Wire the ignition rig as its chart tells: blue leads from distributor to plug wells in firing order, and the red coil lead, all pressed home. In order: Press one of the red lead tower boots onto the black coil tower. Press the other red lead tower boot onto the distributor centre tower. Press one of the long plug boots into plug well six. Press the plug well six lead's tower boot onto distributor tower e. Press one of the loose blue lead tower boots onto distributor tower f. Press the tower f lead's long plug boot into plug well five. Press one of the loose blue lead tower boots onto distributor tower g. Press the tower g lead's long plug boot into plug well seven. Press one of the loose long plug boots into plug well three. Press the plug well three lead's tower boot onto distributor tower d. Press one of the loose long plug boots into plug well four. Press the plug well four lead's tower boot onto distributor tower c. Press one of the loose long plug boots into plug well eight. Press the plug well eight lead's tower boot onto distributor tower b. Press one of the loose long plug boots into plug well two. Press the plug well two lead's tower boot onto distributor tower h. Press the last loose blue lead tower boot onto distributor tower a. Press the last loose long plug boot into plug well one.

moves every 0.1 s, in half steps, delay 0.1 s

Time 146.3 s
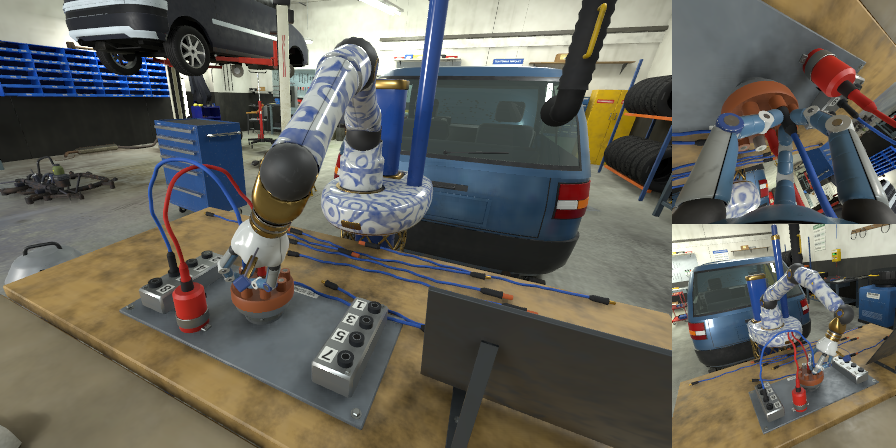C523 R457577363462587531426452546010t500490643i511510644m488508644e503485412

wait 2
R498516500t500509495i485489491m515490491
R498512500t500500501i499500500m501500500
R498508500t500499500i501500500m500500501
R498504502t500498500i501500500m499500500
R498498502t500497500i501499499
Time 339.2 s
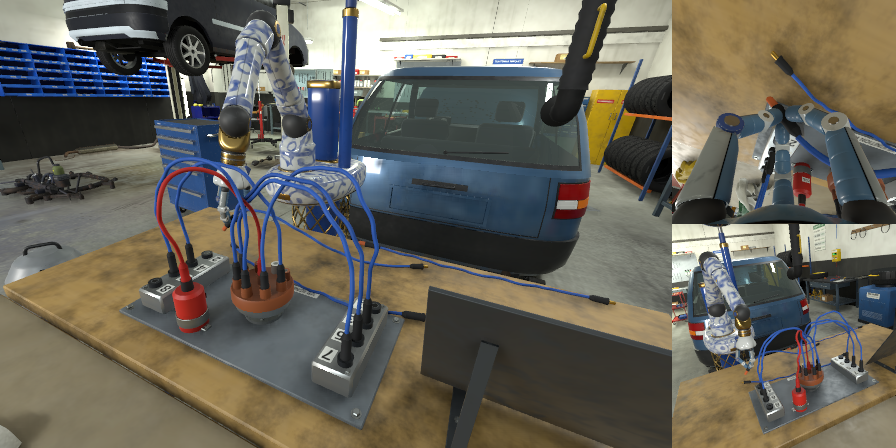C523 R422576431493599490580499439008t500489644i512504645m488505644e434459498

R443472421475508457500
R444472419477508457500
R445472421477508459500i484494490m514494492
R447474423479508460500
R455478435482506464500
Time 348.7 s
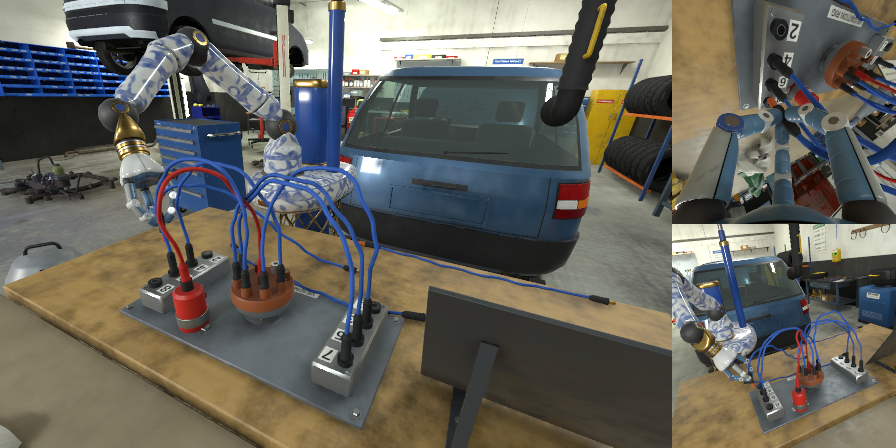C523 R400564399541582460556442440008t500489644i511503644m488504644e392470491

hold
Rt500503499
hold
hold
hold
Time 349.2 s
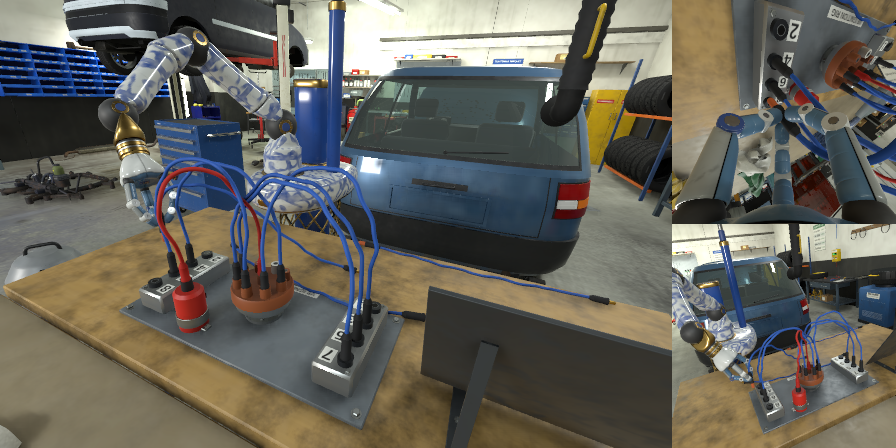C523 R400564399541582460556442440008t500489644i512503644m488504644e392470491

Rt500504498
hold
hold
Ri482496489
hold
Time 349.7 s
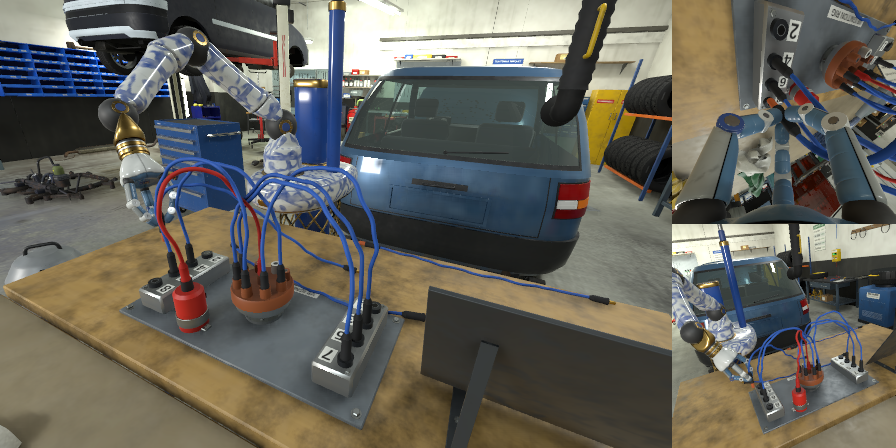C523 R400564399541582460556442440008t500489644i512503644m488504644e392470491

hold
Ri482496490
hold
hold
hold
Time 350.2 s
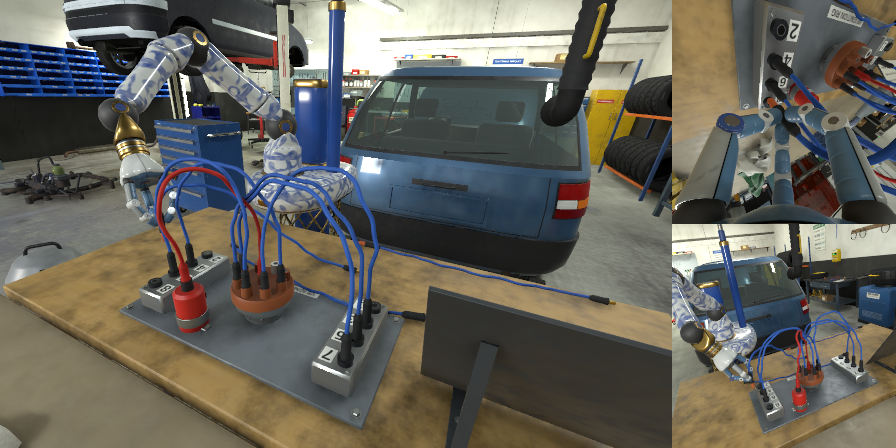C523 R400564399541582460556442440008t500489644i511503644m488504644e392470491

hold
hold
hold
hold
hold
hold
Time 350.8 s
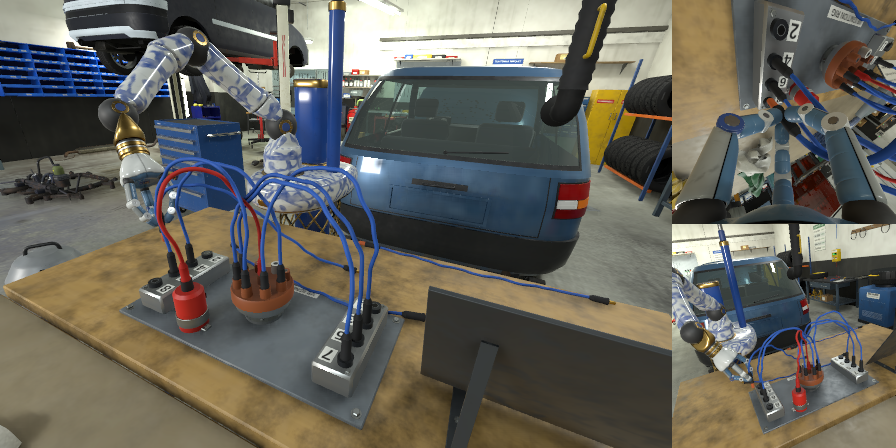C523 R400564399541582460556442440008t500489644i511503644m488504644e392470491

hold
hold
Ri482497490
Rm515493491
hold
hold
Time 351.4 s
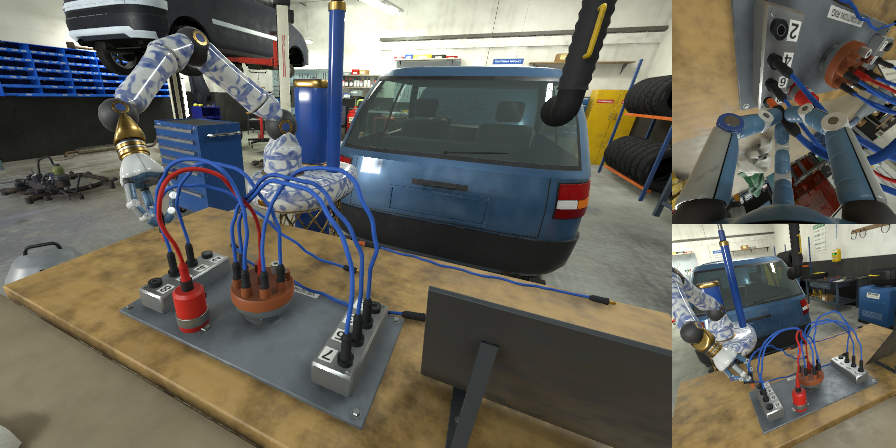C523 R400564399541582460556442440008t500489644i511503644m488504644e392470491

Rm515494491
hold
hold
hold
hold
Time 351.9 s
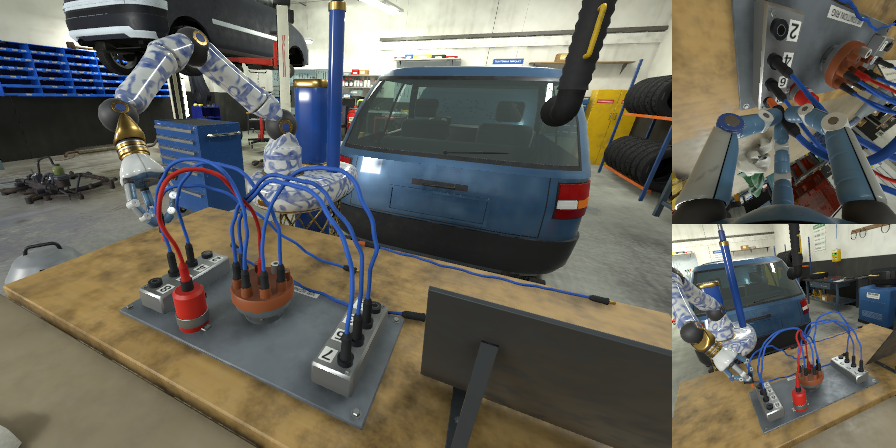C523 R400564399541582460556442440008t500489644i511503644m488503644e392470491

hold
hold
hold
hold
Rm516495491
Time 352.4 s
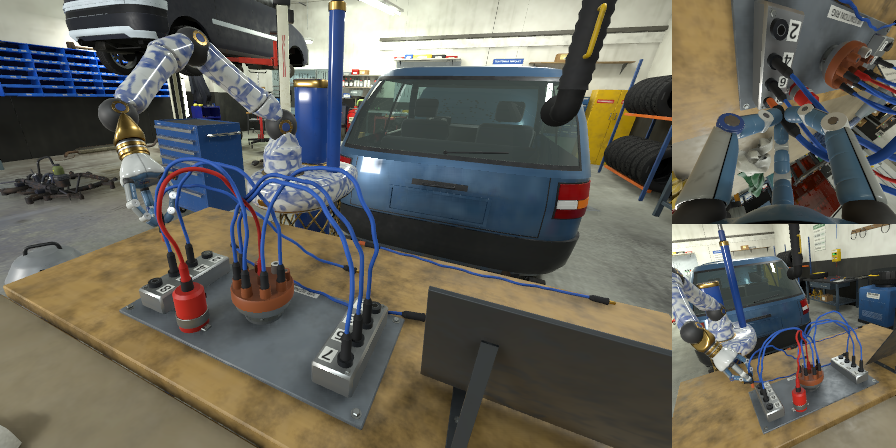C523 R400564399541582460556442440008t500489644i511503644m488503644e392470491

hold
hold
hold
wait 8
Ri483496490
hold
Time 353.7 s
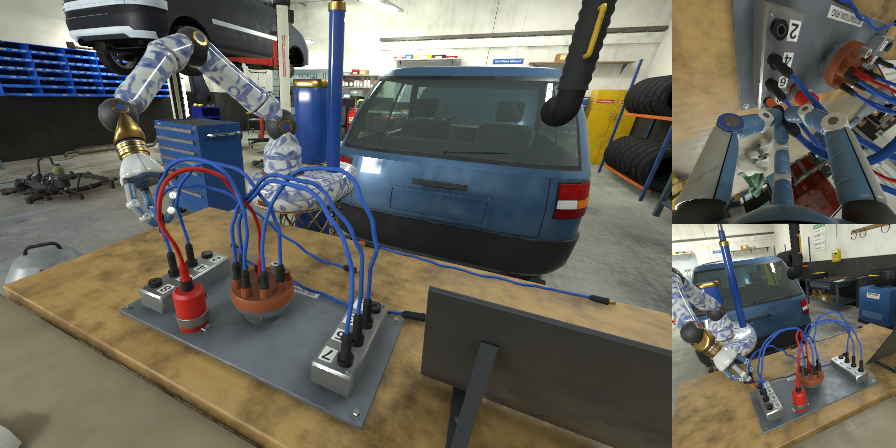C523 R400564399541582460556442440007t500489644i511503644m488503644e392470491

hold
hold
hold
hold
hold
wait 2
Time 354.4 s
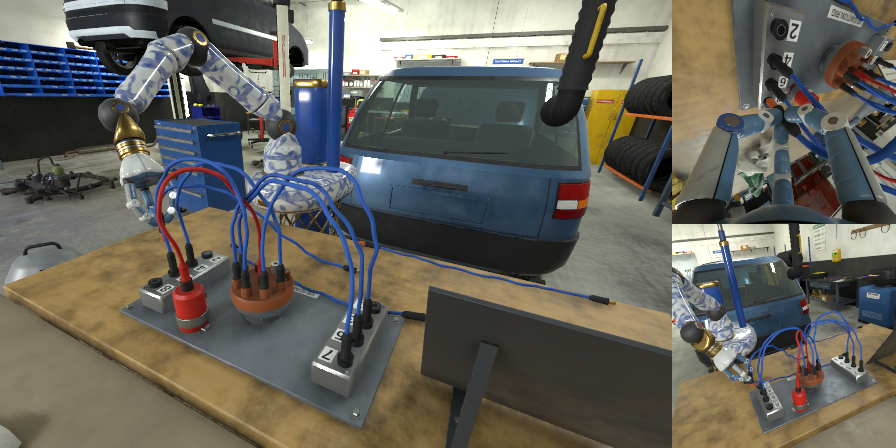C523 R400564399541582460556442440007t500489644i511503644m488503644e392470491

Rm517495491
hold
hold
Rt500503499
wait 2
Ri483497491
